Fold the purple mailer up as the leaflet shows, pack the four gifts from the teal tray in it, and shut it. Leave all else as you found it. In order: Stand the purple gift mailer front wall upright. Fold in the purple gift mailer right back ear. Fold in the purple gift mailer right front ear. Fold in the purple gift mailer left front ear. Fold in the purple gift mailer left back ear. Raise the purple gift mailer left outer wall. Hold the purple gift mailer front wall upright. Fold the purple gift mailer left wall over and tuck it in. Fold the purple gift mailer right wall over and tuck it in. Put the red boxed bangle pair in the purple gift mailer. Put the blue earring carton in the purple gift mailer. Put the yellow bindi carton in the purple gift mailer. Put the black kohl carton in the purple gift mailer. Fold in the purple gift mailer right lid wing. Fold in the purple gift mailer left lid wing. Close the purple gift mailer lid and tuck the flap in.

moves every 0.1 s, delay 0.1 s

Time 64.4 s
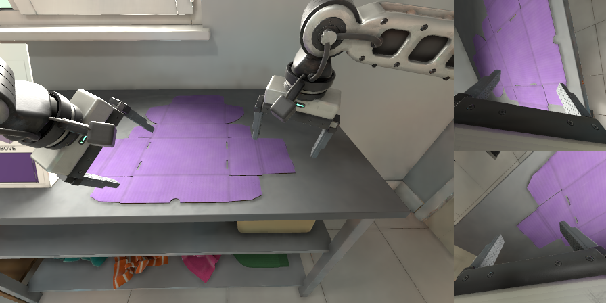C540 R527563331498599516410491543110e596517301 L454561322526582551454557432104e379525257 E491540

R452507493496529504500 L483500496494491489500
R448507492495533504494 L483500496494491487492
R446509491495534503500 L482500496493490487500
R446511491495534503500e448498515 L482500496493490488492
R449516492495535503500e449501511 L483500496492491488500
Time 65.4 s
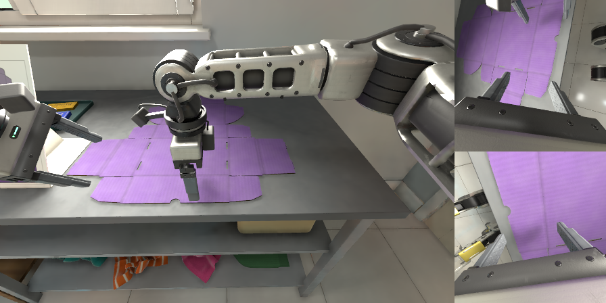C540 R483581324501600502498498600100e554521315 L438561318543579543502547412076e372529237 E491540

hold
R501500501500500500500
hold
R500501500
R500510501
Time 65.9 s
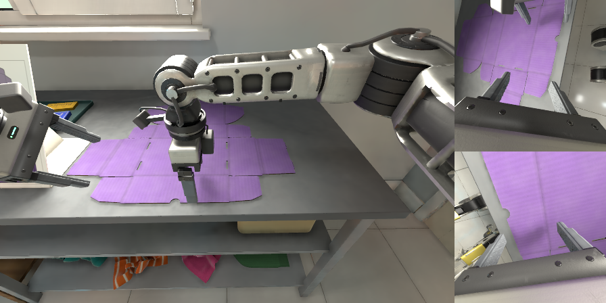C540 R483581324500600502499498600100e554521315 L438561318543579543502547412076e372529237 E491540

R500519502
R500519501
R500515500
R500509500
R500509500499500500481
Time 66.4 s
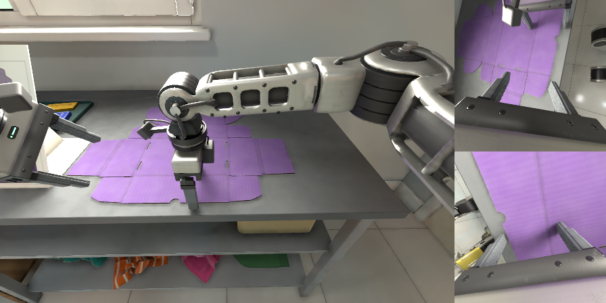C540 R483587325500600503499497600100e554524315 L438561318543579543502548412076e372529237 E491540

hold
hold
R501509500
R501509500498500500500
R501508500494500500500
R501507500490500500490
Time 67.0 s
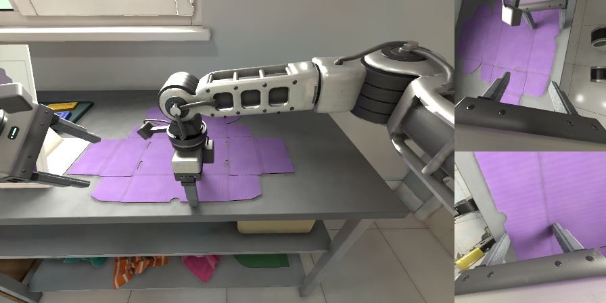C540 R483587325500600503499497600084e554524315 L438561318543579543502547412076e372529237 E491540

R501507500490500500500
hold
hold
hold
R501510500497500500504
hold
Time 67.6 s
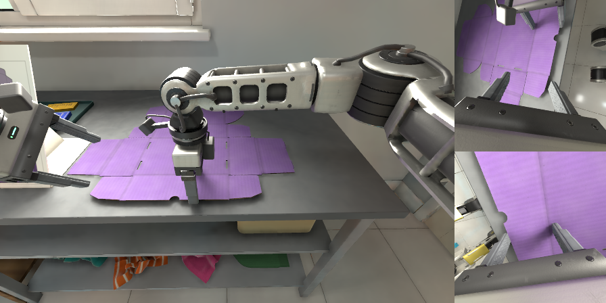C540 R483586325500600496499504600082e554525315 L438561318543579543502548412076e372529237 E491540

hold
hold
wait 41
R501509501495500499500
R501507501489500499500
R501505502482500499500 L503501501
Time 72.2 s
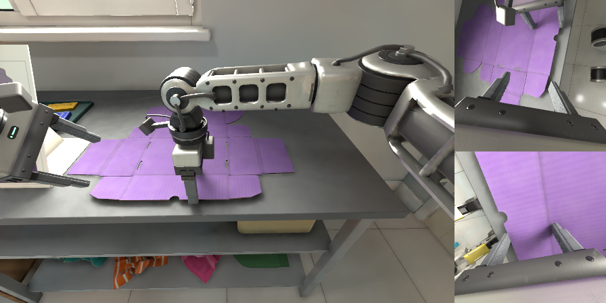C540 R483586325500600491499509600082e553526316 L438561318543579543502548412076e372529237 E491540

R501503502477500500500 L517506504
R501503502476500500500 L532510507499501500500
R501503503476500500500 L539512509
R501503503477500500500 L538511508
R501506502485500500500 L523508505
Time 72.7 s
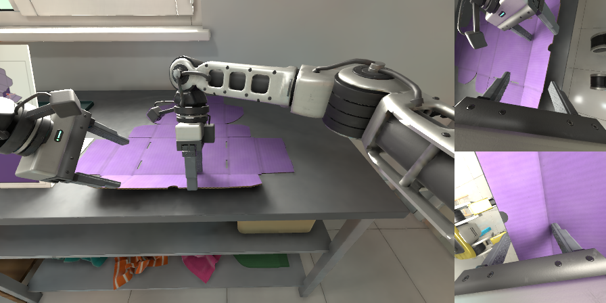C540 R483582327500589455499545589080e545531315 L454565321543580542501547412076e376530251 E491540

R501509500493500500500 L507503502
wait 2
L500501501
hold
L503508504
L509519510e506503512
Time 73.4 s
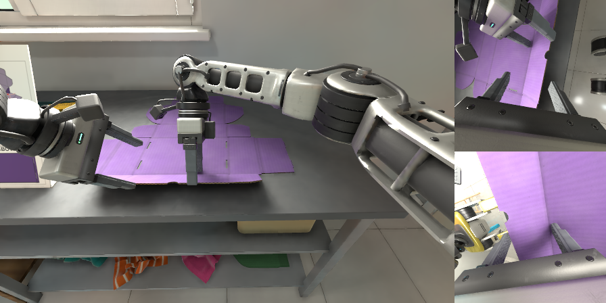C540 R483581327500588452499548588080e544532315 L456566322543579543501547412076e377531253 E491540

L514527514e507505518
L515529515
R501510498497500499518 L511523512
R501508494 L505512506
R502508495 L501502504500500500460
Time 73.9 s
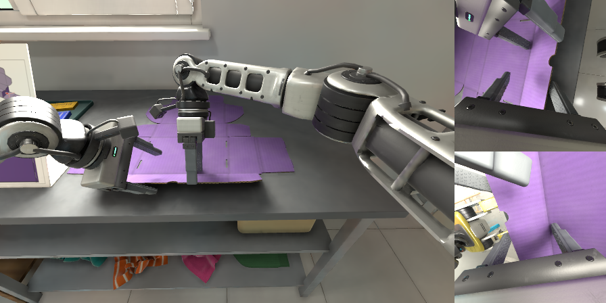C540 R482580326500588452499548588093e544531315 L462578327543580542501547411077e381534261 E491540

L499498506500500500460
L499496508501500500460
L499498506501499500462
hold
R502510496
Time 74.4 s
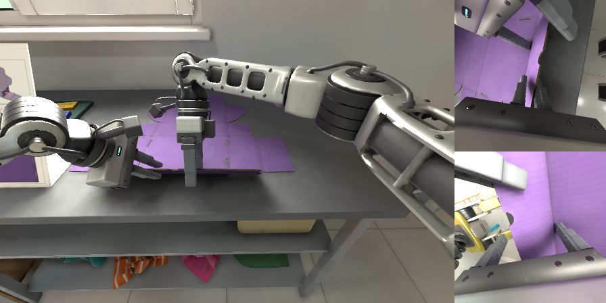C540 R483580326500588453499547588095e545531315 L462577329543579544501548412004e381533261 E491540

R501499498503500499500
R501478501515500499500
R505458507518505501497
R511454512511513504500
R516455516504520506494 L500502499
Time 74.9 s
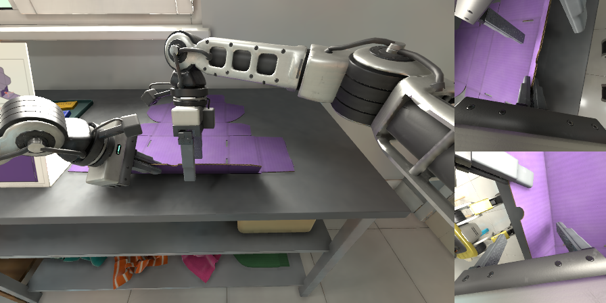C540 R484568327497596472504528596094e554520315 L462577329543579544501548413003e381533261 E491540

R518448515501524508500
R522444513500526509496e538476491 L500502499498500500500
R528446511499526510500
R536453510498526510496 L505498497
R545462509496525510500 L515491492497500500500
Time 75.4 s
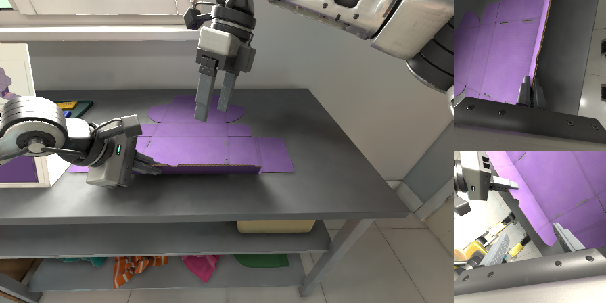C540 R497540335470593481542531585082e576510309 L462577329543579544501548412003e381533261 E491540

R551471510495525511496 L524482489496501500500
R555481511494525512500 L528476486496502500500
R557492513493524512496 L530474485496502500500
R558502516492523512500 L529473486496502500500
R557511520491523513496 L529473486497502500500
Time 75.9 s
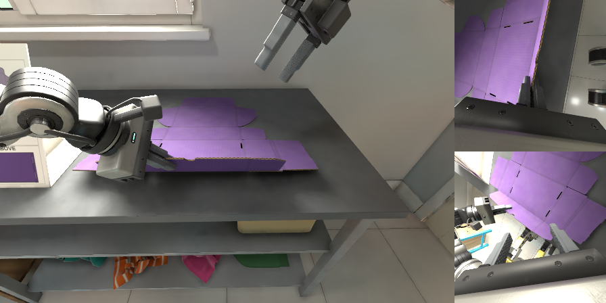C540 R526529341443582492567551553075e603516296 L476566322543582538500543410003e388526271 E491540

R554517522490522514500 L529473486497501499500
R550523525489521514496e523517478 L529474485497501499500
R545529529488520515500 L529474485497501500500
R540533531487519516496 L530474485497502500500e524477515
R536537534486518516500 L530475486497502500500
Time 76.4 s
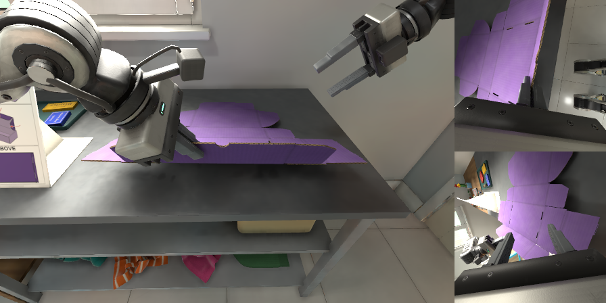C540 R554540355422563504563577512062e615527285 L492551314544583534499538408003e400516280 E491540

R528540536486518516496 L530474486497501499500
R519544538485516517500 L530474485497501499500
R509542535486514516500 L523480488
R496538529487512514500 L510491495499501500500
R490526519491508510500 L502498499
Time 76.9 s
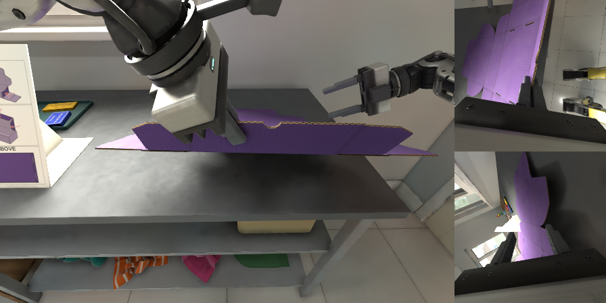C540 R565563374409539516534590473059e606539295 L506539307544585530497534406003e411507285 E491540

R494512509
R499502502499501501497
hold
hold
hold
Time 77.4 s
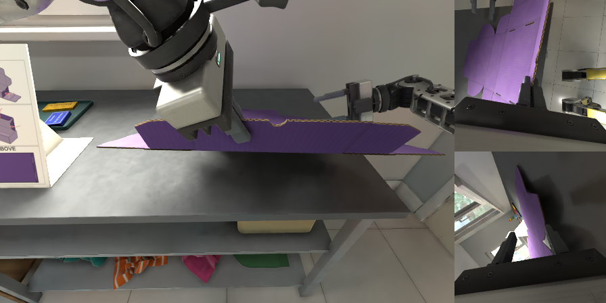C540 R563568377408534518526590466056e604541296 L506539307544585529497534406003e411507285 E491540

hold
R486508502503500499500
R472517504505500499500
R466521504506500500500
R469519504506500500460
R481512503503500500460 L501500499499502499500
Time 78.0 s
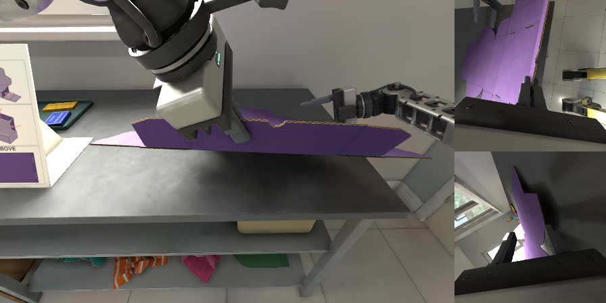C540 R552574379408533521527592472056e603546296 L506539307543585530498534406003e412507285 E491540

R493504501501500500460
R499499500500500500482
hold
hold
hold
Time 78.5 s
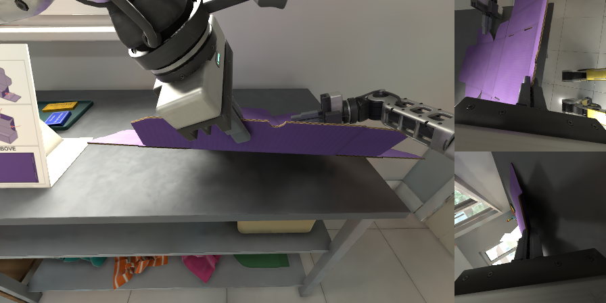C540 R548576379408532521527593474002e602546297 L506539307545584530497534406003e411507285 E491540

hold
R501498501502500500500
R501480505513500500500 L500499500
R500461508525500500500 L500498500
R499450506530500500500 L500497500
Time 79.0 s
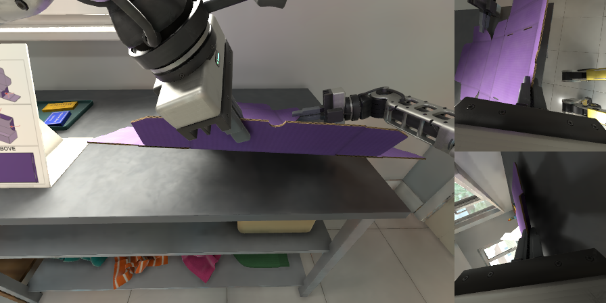C540 R549568381408528527526596492002e605545295 L506538307545585529497534406003e411507285 E491540

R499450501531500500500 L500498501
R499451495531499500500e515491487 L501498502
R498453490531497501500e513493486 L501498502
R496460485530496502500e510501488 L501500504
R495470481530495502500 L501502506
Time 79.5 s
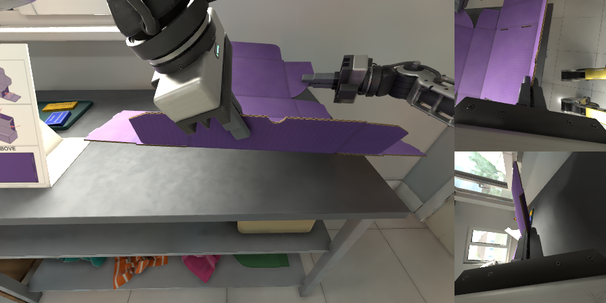C540 R549542379408508539527585546003e613542287 L506537308544585528497533406003e412506285 E491540

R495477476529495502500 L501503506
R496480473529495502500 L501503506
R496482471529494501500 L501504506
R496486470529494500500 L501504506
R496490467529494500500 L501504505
